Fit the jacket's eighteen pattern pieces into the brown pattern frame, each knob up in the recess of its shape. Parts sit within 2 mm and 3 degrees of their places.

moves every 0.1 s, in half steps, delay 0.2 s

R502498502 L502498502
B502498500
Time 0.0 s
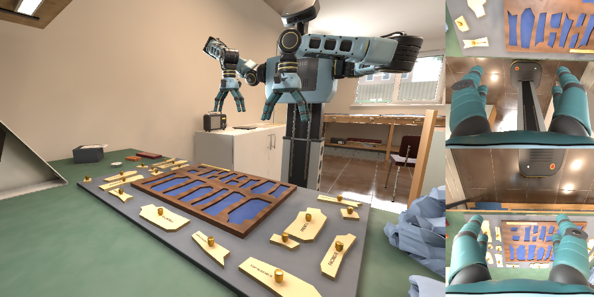C512 R509506482500600500579499439112t519434631i519566631m481566631r481434631e490423551 L551512415500600500421500561112t519566631i519434631m481434631r481566631e626467403

B508492500
L500500500 B516484499
B524477499
R490504501 B531470499
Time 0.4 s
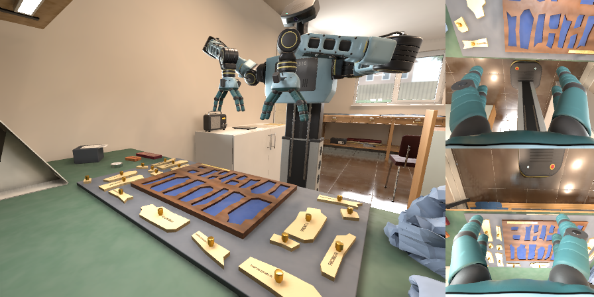C512 R507505482500600500579500439112t519434631i519566631m481566631r481434631e488423551 L550511415500600500421500561112t519566631i519434631m481434631r481566631e624467403

B537464498
B542459498
B546456498
B548454498
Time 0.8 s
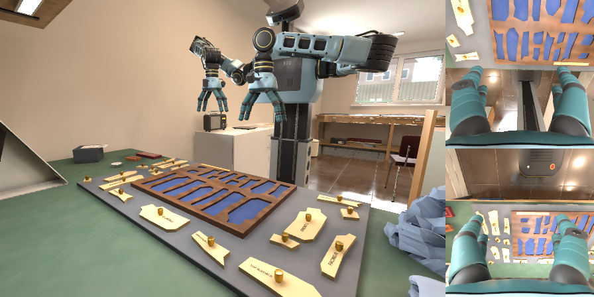C512 R486505479500600500579500438112t519434631i519566631m481566631r481434631e470423549 L529512412500600500421500561112t519566631i519434631m481434631r481566631e606467401

B549453498
B548453498
B546455498
B542459498
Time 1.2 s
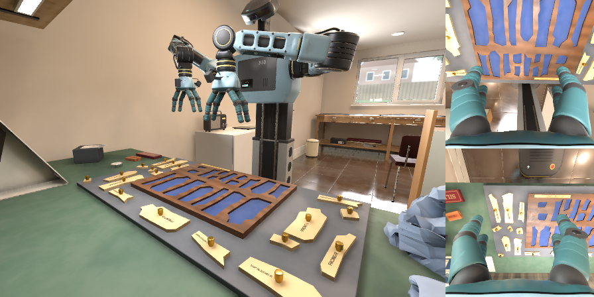C512 R458506476501600500578499438112t519434631i519566631m481566631r481434631e443423545 L500512408500600500421500562112t519566631i519434631m481434631r481566631e578467396

B538464498
L508498501 B532469499
B525476499
B517483499
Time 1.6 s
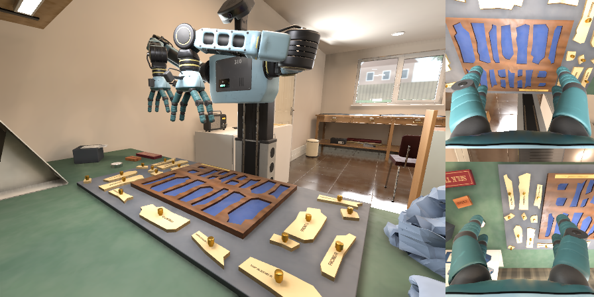C512 R433506473501600500578499437112t519434631i519566631m481566631r481434631e418423543 L474512405500600500422500562112t519566631i519434631m481434631r481566631e552467393

B509491499
hold
hold
hold
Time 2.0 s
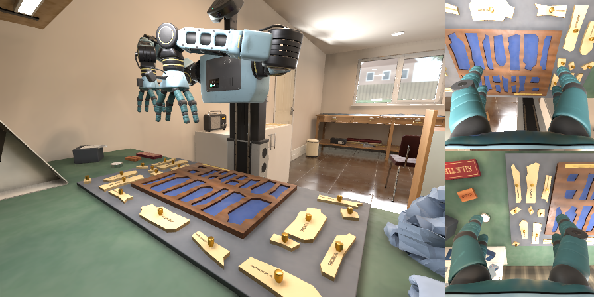C512 R424506472501600500578499437112t519434631i519566631m481566631r481434631e407423542 L465512404500600500422500562112t519566631i519434631m481434631r481566631e541467391

hold
hold
hold
hold
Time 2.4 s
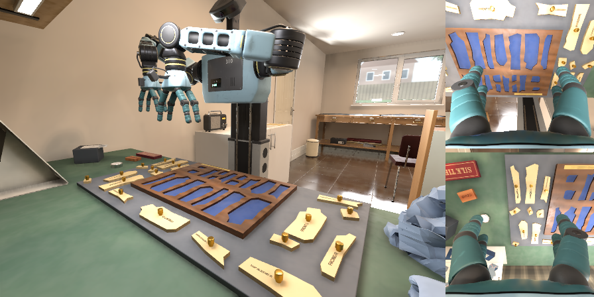C512 R425505472500600500578499437112t519434631i519566631m481566631r481434631e407423542 L466512404500600500422500562112t519566631i519434631m481434631r481566631e541467391

hold
hold
hold
hold
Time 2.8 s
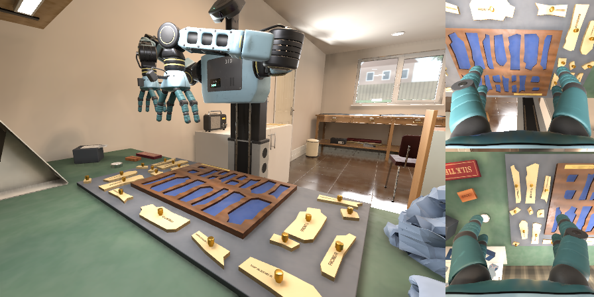C512 R425505472501600500578499437112t519434631i519566631m481566631r481434631e407423542 L466512404500600500422500562112t519566631i519434631m481434631r481566631e541467391

hold
R496500504500502500500
R487500511500506502500
R468500521498512504500e502504526
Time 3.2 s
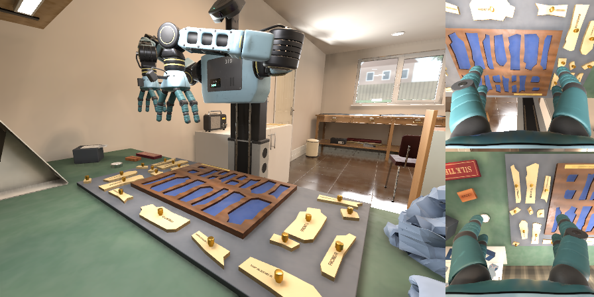C512 R424506472501600500578499437112t519434631i519566631m481566631r481434631e407423542 L466512404500600500422500562112t519566631i519434631m481434631r481566631e541467391

R448502532499518508500e505508542
R434506547499524508500e507514558
R425512560499530508500e508526570
R423520570498534506500e508538580
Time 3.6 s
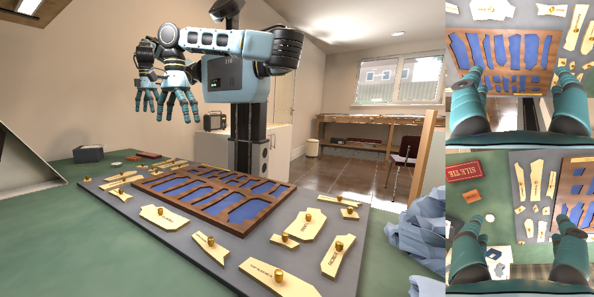C512 R419506475498600499573500432112t519434631i519566631m481566631r481434631e407424546 L466512404500600500422500562112t519566631i519434631m481434631r481566631e541467391

R430532576498534504500e509552582
R444546577498532502500e506566580
R464560571498528498500e506580572
R489572557500522494500e501594562
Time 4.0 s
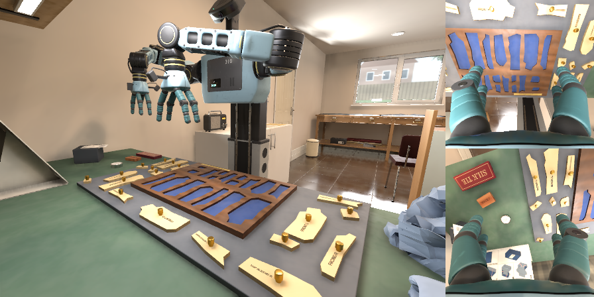C512 R406510486496600498560501420112t519434631i519566631m481566631r481434631e408431559 L466512404500600500422500562112t519566631i519434631m481434631r481566631e541467391

R513582537499514490500e493612541
R537588515499504488500e488620523
R557588491499494488500e480622500
R572582474501484490500e474620478
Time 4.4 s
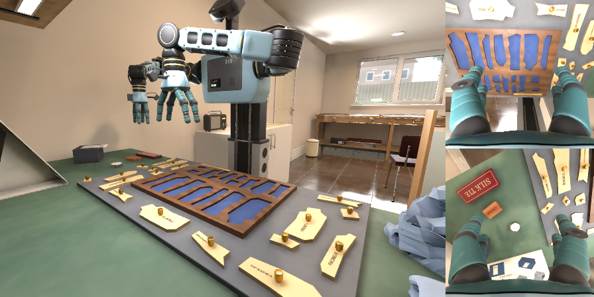C512 R404521495500600496550497413112t519434631i519566631m481566631r481434631e409444570 L466511404500600500422500562112t519566631i519434631m481434631r481566631e541467391

R579572462501476492500e473608460
R581560457500472498500e476590446
R577550456500468502500e473566438
R569540460502466506500e473550436
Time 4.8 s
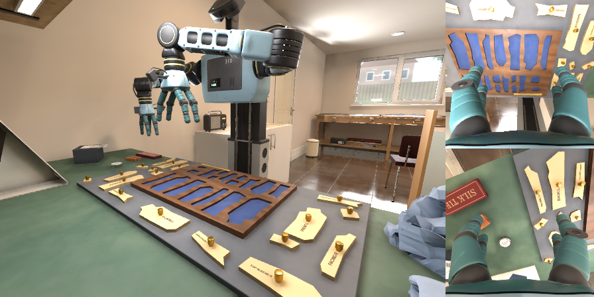C512 R414535491507600497557494418112t519434631i519566631m481566631r481434631e406463568 L466512404500600500422500562112t519566631i519434631m481434631r481566631e541467391

R560530467503468508500e477536434
R548522474503472508500e481526441
R537516481503476508500e484514451
R525510488501482508500e489508465
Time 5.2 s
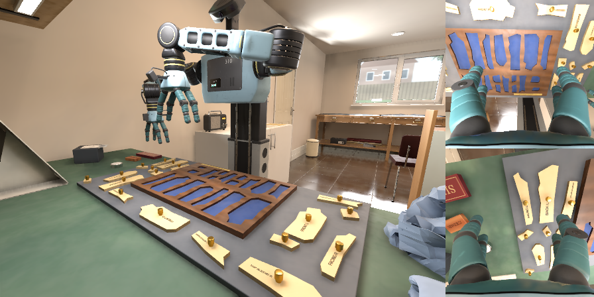C512 R425541484504600499571497429112t519434631i519566631m481566631r481434631e402473558 L466512404500600500422500562112t519566631i519434631m481434631r481566631e541467391

R516506495e492500479
Re497500488
R504500500500498500500
hold
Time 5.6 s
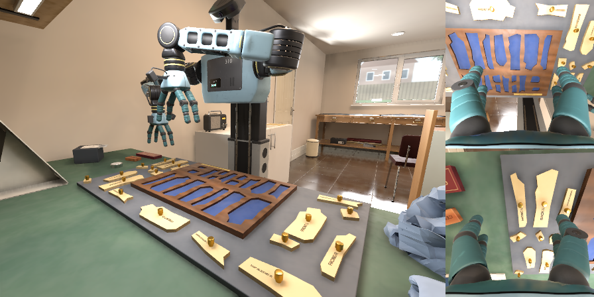C512 R428543482500600500577500436112t519434631i519566631m481566631r481434631e400474552 L466512404500600500422500562112t519566631i519434631m481434631r481566631e541467391

hold
hold
hold
hold
R504498502
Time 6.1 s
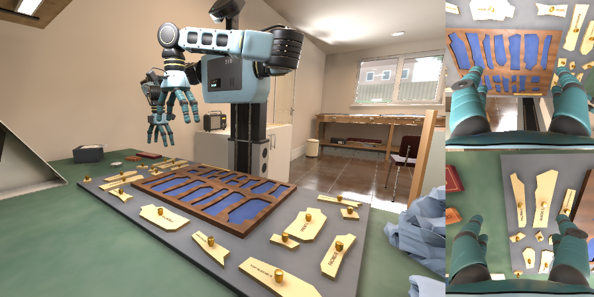C512 R429543482500600500578500437112t519434631i519566631m481566631r481434631e399474552 L466512404500600500422500562112t519566631i519434631m481434631r481566631e541467391

hold
R504498502
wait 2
R502504502t500509500i500491500m500491500r500509500 L511510485500498500500t500490500i500510500m500510500r500490500
R502510502t500512500i500488500m500488500r500512500 L519524466500494500500t500488500i500512500m500512500r500488500
R502514502t500511500i500489500m500489500r500511500 L533548435500490500500t500489500i500512500m500512500r500488500
R504514500t500511499i500490499m500490499r500510499 L545566408500486500500t500489500i500511500m500511500r500489500
R504514500t500511500i500489500m500489500r500511500 L553580389500484500500t500489500i500511500m500511500r500489500
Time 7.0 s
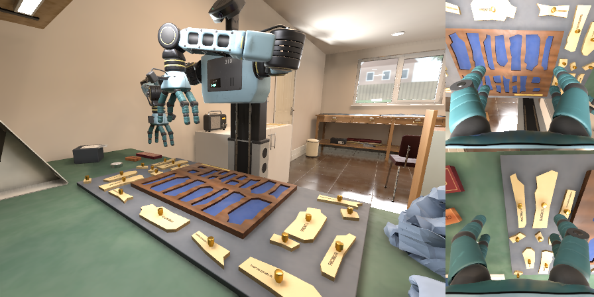C512 R429544482500600500578500437102t519441632i519559632m481559632r481441632e399474552 L467513402500600500421500562101t519558631i519441632m481441632r481559632e542468391

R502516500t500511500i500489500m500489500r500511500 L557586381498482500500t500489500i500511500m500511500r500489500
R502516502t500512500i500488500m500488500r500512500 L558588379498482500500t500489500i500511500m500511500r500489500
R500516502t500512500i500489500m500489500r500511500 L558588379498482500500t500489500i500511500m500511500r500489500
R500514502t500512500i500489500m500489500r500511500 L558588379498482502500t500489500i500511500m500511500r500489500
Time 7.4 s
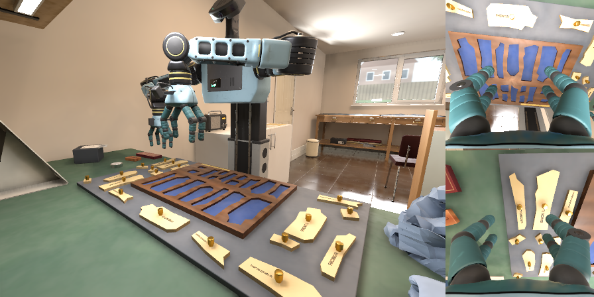C512 R429546482500600500578500437076t519455631i519547631m481547631r481453631e400475551 L474525386500600501416500555076t519545631i519453631m481453631r481547631e550472390

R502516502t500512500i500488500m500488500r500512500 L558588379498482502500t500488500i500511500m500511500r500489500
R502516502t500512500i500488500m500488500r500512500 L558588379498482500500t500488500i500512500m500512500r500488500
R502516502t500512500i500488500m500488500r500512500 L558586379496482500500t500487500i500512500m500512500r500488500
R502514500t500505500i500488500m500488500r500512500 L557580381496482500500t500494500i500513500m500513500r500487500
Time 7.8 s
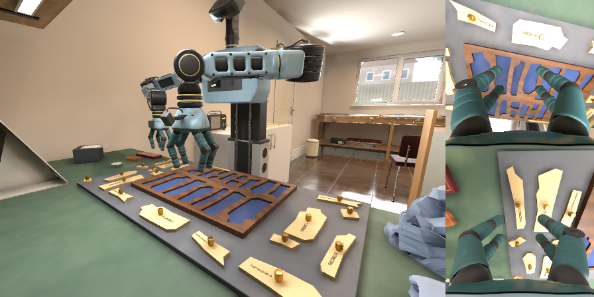C512 R429549482500600500578500437049t519469631i519534631m481535631r481466631e400476551 L483539367500600501411499546050t519532631i519466632m481466632r481535632e555476391

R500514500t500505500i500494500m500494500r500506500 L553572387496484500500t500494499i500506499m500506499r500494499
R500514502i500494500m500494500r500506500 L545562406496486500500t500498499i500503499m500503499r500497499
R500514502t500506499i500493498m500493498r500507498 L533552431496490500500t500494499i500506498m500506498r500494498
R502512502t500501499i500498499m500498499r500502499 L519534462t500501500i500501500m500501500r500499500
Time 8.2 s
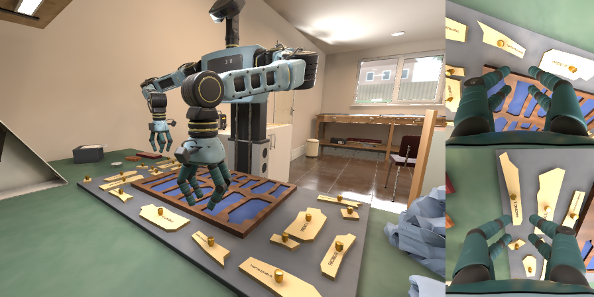C512 R429552482500600500578500437026t519479631i519522631m481522631r481478631e400477551 L491553347500600502407500537026t519521631i519479632m481479632r481522631e551480392

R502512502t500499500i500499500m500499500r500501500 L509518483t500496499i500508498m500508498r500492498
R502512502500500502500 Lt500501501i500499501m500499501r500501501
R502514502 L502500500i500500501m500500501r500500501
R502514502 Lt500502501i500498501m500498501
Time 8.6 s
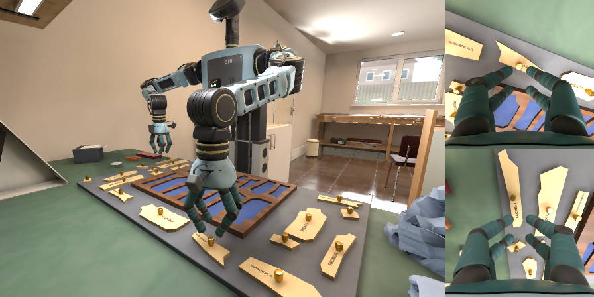C512 R429554482500600500578500437019t519482631i519518631m481518631r481482631e400478550 L496559338500600501406500533020t519518631i519482630m481482630r481518630e543482394

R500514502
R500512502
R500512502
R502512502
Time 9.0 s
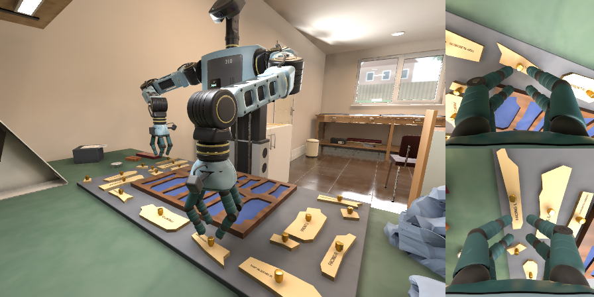C512 R429556482500600500578501437021t519481631i519518631m481518631r481482631e400479550 L496560338500600500406500533021t519518631i519482631m481482631r481518631e543482394

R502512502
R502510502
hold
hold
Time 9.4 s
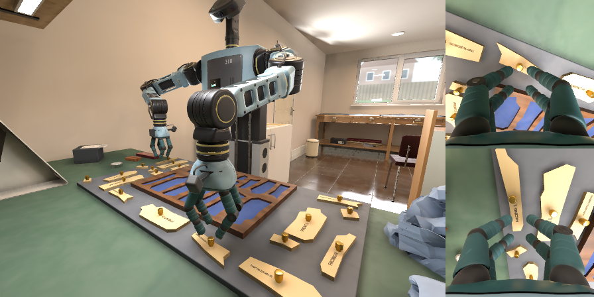C512 R429558482500600500578501437021t519481631i519518631m481518631r481482631e400480549 L496560338500600500406500533021t519519631i519482631m481482631r481518631e543482394

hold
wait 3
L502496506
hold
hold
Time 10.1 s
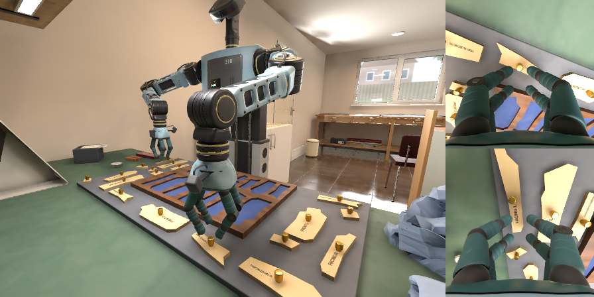C512 R429559482500600500578501437021t519481631i519518631m481518631r481482631e400480549 L496560338500600500406500533021t519519631i519482631m481482631r481518631e543482394

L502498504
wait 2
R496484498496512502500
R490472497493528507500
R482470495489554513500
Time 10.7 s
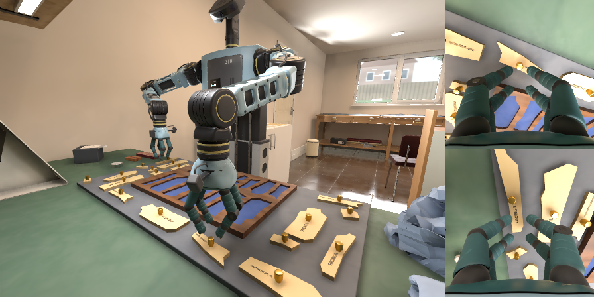C512 R429559482500600500578501437021t519481631i519518631m481518631r481482631e400480549 L496559338500600500406500533021t519519631i519482631m481482631r481518631e544482394

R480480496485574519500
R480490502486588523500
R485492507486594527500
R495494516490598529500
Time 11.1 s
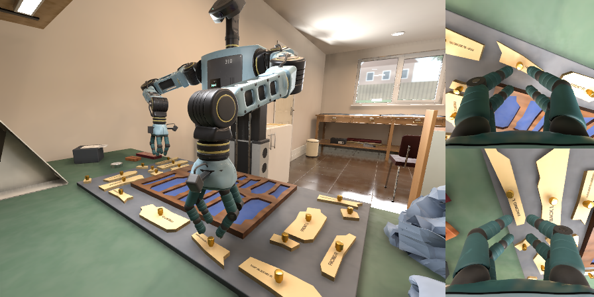C512 R426555481493600496560501420021t519481631i519518631m481518631r481482631e400479551 L496559338500600500406500533021t519519631i519482631m481482631r481518631e544482394

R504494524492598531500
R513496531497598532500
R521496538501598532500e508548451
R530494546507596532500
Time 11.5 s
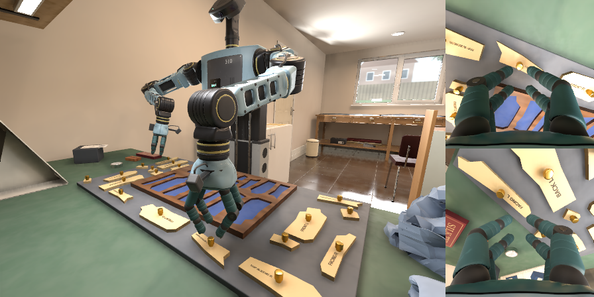C512 R424555483477597499511501401021t519481631i519518631m481518631r481482631e401483549 L496559338500600500406500533021t519519631i519482631m481482631r481518631e544482394

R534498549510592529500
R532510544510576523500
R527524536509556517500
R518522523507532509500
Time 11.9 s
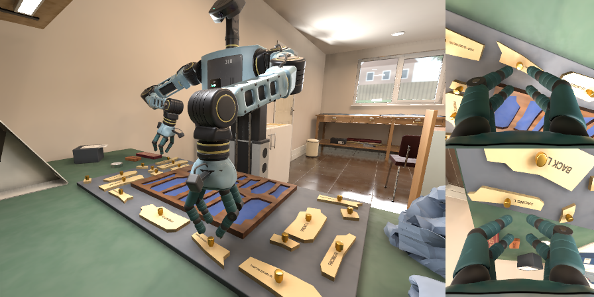C512 R428554490464592517458501409021t519481631i519518631m481518631r481482631e403491542 L496559338500600500406500533021t519519631i519482631m481482631r481518631e544482394

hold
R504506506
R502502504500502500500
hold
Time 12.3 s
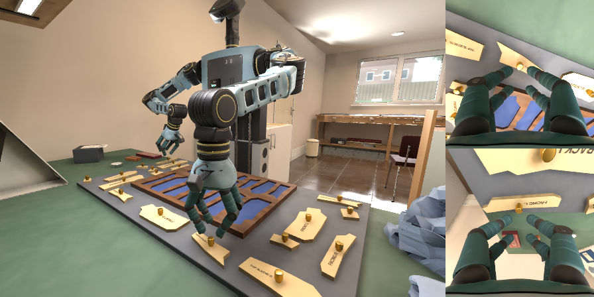C512 R431557495463588529438500422021t519481631i519518631m481518631r481482631e405496539 L496559338500600500406500533021t519519631i519482631m481482631r481518631e544482394

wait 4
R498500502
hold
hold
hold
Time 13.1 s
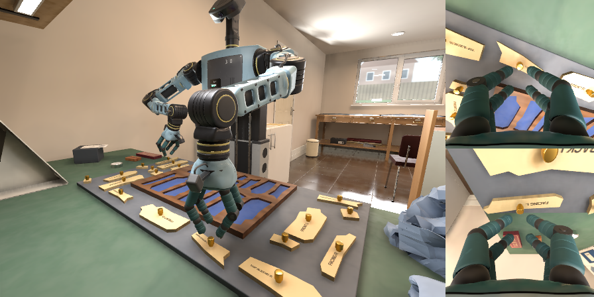C512 R431557495464588530437500422021t519481631i519518631m481518631r481482631e406496539 L496559338500600500406500533021t519519631i519482631m481482631r481518631e544482394

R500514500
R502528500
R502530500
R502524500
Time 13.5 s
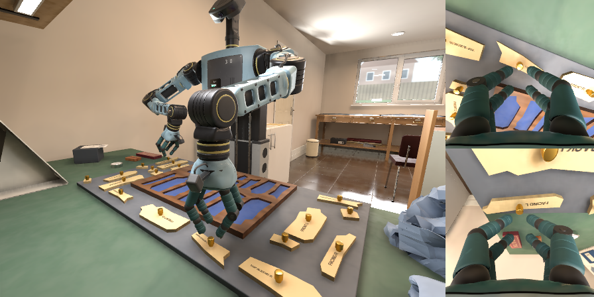C512 R431558495464588530437500423021t519481631i519518631m481518631r481482631e406496539 L496559338500600500406500533021t519519631i519482631m481482631r481518631e544482394

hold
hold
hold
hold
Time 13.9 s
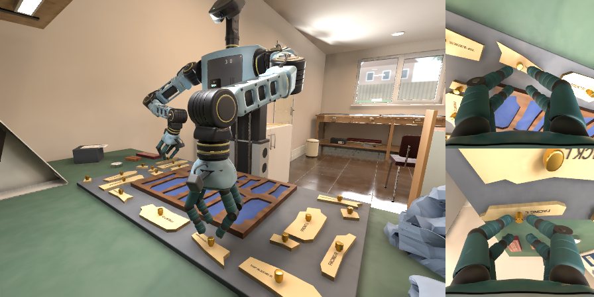C512 R431562495464588530437500422021t519481631i519518631m481518631r481482631e406498539 L496559338500600500406500533021t519519631i519482631m481482631r481518631e544482394

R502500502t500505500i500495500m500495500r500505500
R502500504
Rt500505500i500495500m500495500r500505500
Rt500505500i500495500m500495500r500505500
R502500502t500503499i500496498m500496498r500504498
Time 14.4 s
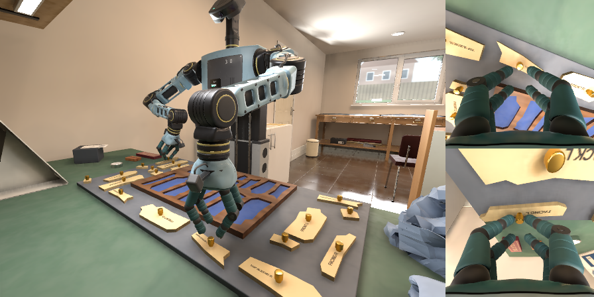C512 R431562495464588530437500422013t519485631i519515631m481515631r481485631e407498539 L496559338500600500406500533021t519519631i519482631m481482631r481518631e544482394

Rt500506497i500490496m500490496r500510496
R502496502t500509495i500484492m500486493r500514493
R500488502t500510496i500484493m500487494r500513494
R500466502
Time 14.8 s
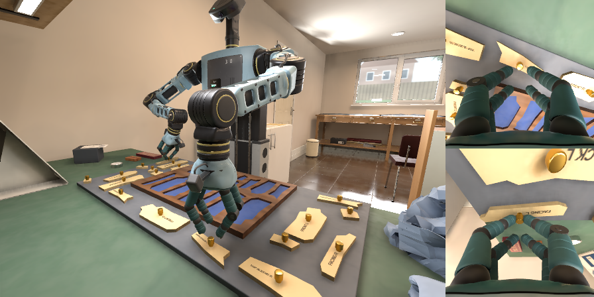C512 R431562495464588530437500422009t519488630i519512631m481508629r481492629e407498539 L496559338500600500406500533021t519519631i519482631m481482631r481518631e544482394

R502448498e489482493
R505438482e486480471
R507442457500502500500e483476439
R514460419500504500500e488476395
